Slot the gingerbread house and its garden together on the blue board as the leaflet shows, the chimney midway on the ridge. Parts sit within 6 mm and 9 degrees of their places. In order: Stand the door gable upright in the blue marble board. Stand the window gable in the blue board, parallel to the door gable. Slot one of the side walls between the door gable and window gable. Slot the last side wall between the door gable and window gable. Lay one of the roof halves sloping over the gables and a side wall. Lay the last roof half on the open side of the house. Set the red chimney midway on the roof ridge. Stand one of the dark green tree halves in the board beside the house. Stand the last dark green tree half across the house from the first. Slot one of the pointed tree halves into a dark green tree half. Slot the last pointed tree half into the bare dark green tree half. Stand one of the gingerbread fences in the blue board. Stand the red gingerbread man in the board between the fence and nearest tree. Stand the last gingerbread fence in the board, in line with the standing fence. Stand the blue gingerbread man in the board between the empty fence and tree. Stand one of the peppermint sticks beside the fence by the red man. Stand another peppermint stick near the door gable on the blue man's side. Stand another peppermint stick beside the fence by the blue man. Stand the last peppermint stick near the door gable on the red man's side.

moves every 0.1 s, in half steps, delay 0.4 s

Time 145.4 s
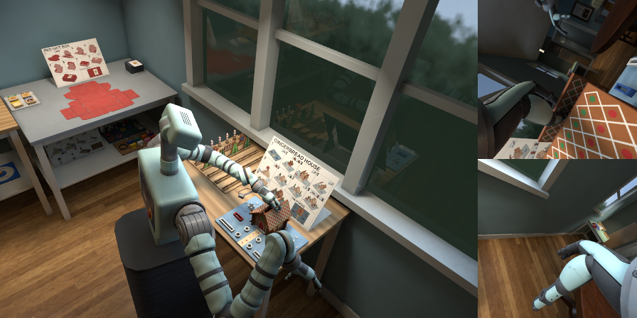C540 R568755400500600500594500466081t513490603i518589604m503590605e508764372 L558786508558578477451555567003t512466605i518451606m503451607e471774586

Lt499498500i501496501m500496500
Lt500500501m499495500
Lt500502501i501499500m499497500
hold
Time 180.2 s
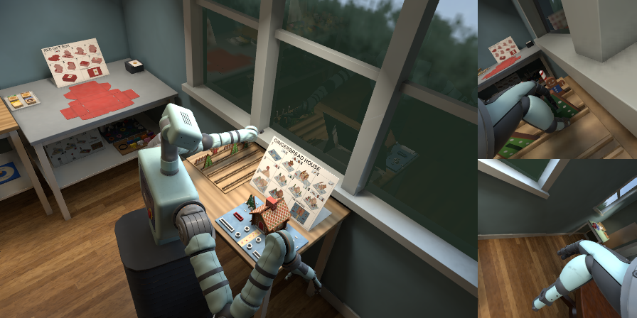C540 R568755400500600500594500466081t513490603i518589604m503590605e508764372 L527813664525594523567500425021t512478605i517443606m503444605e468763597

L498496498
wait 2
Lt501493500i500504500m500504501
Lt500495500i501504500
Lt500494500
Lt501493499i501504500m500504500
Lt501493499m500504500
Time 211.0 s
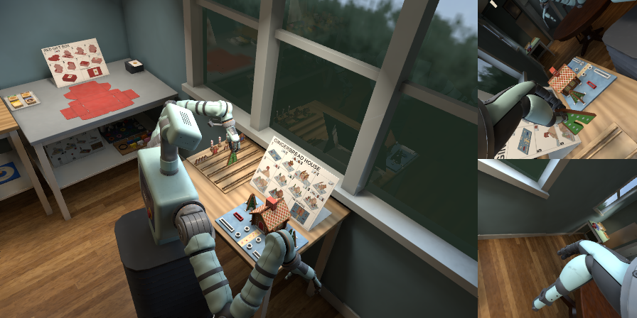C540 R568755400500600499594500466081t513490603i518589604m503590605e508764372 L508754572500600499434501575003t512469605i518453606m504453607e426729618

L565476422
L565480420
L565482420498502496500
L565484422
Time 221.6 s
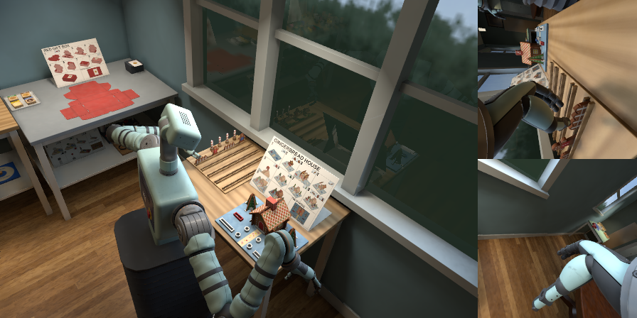C540 R567755400500600500594500466081t513490603i518589604m503590605e508764372 L455805621548577542434500575022t512478605i518443605m504443606e363747584

L525540523
L523534519500500498500
L513518510
hold
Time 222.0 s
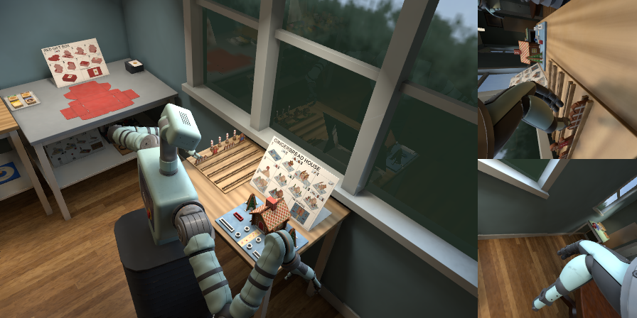C540 R567755400500600500594500466081t513490603i518589604m503590605e508764372 L457808622548576543434499575022t512478605i518443605m504443606e364749585

hold
hold
hold
L500498500
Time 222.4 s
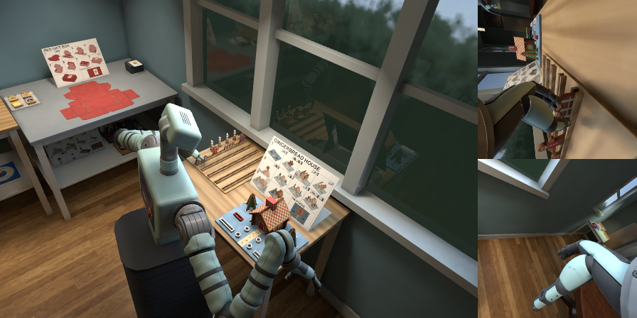C540 R567755400500600500594500466081t513490603i518589604m503590605e508764372 L461814625549576543434500575022t512478605i518443605m504443606e369756588

Lt500494500i501504500m499504500
hold
Lt501494500m500504501
Lt501493499i500503500m500504500
Lt501493499i499503500m500504500
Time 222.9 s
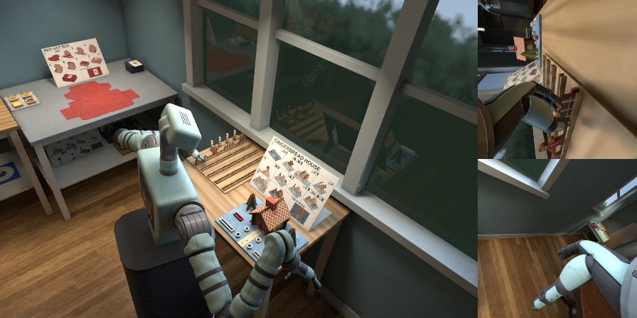C540 R567755400500600500594500466081t513490603i518589604m503590605e508764372 L461814625549576543434500575021t512477605i518443605m504443606e369755588

Li499503500m500505499
Li499503500m500505500
Lt500494499i500503500
Lt500492498i500503500m501505499
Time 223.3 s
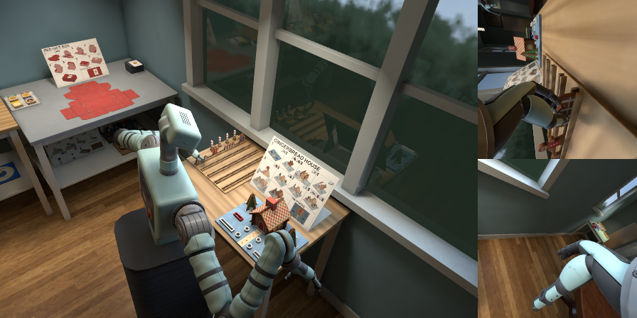C540 R567755400500600500594500466081t513490603i518589604m503590605e508764372 L461814625549576543434500575009t513470605i519448606m503449606e369756588

Lt500489497i500503500m501506498
Li500503500
Li500504500
Lt499490497i500505499
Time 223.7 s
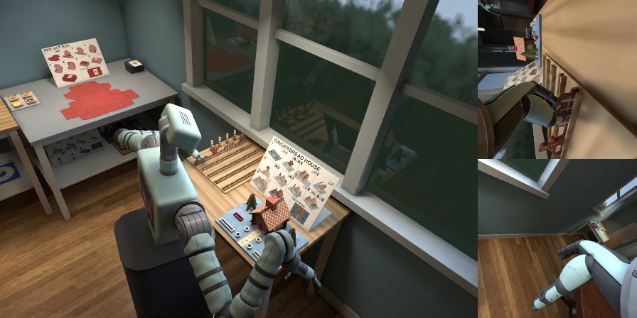C540 R567755400500600500594500466081t513490603i518589604m503590605e508764372 L461814625549576543434500575004t513468605i518451606m503451607e369755588

L500492500
L500478500
L500468500
L500464500t498497499e495468509
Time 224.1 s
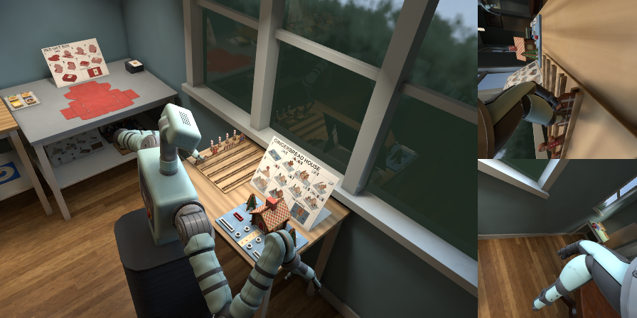C540 R567755400500600500594500466081t513490603i518589604m503590605e508764372 L461814625549576543434500575003t513467605i518452607m504451607e369755588

L500468500t497499499e495470507
Lt497500499e498488502
Lt496500498
Lt497498498
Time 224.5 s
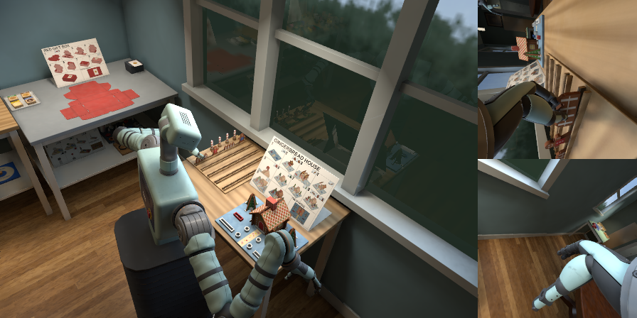C540 R567755400500600500594500466081t513490603i518589604m503590605e508764372 L461810625549576543434500575003t513467605i519452607m504451607e368753588

Lt499493497i500503499
L505490493500504500500
L518478480500510500500
L536474463500518500500
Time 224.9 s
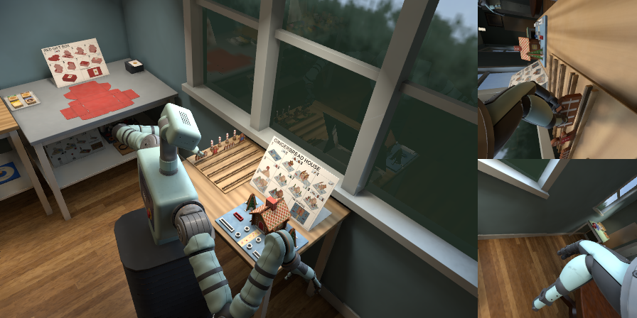C540 R567755400500600500594500466081t513490603i518589604m503590605e508764372 L461807625549576543434500575004t510471605i518455606m504454606e368749589

L554478445500528500500t501495500
L560484432498534500500t501497501
L558488429498536500500t501498501
L552490427498538498500t502494499e545502535
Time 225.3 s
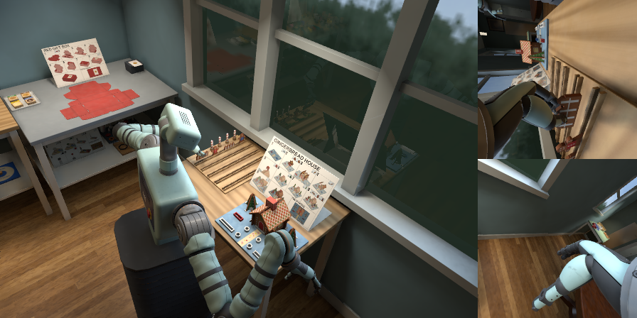C540 R567755400500600500594500466081t513490603i518589604m503590605e508764372 L464804622551576540438500578003t510470604i519455606m504454606e369748590

L547490426498540498500t503488497i500503499
L543492424498540500500t504486496
L539492423498540500500
L537494423498538498500t502494498
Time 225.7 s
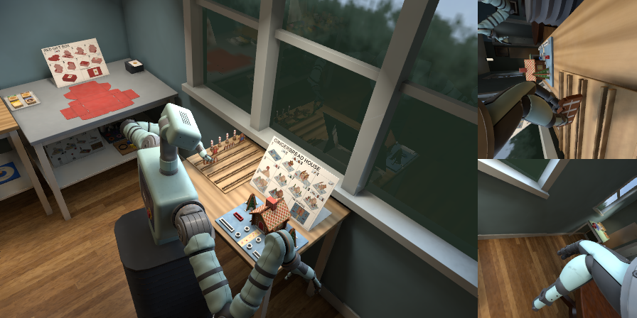C540 R567755400500600500594500466081t513490603i518589604m503590605e508764372 L477801607559576526459500591004t510472606i519455606m504455606e376748597

L535494419498538498500
L532494418498540500500t501494497
L530496416498540500500t501492497
L528496412498538500500t501489496
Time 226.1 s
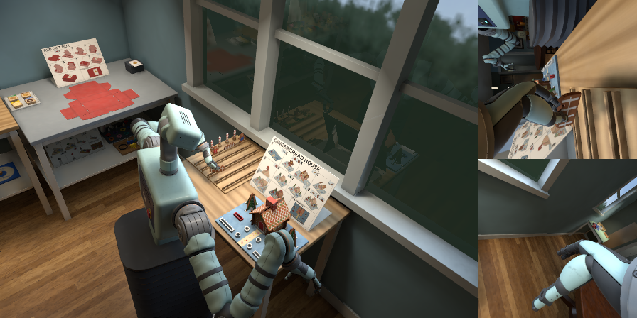C540 R567755400500600500594500466081t513490603i518589604m503590605e508764372 L486800592564577509484501599003t512469605i519454606m504454606e386750604

L525496408498538500500t502486495
L522496403498538500500
L520498399498538502500
L518498397498538502500
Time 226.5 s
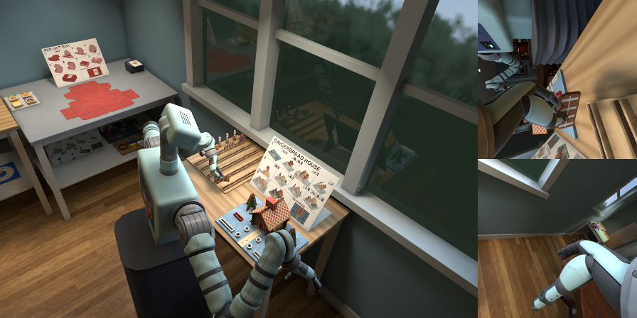C540 R567755400500600500594500466081t513490603i518589604m503590605e508764372 L493800574564576490514502599003t512470605i519454606m504454606e399756608

L516498397498536500500
L514500396498532500500
L511502394498530500500
L508502398498528500500
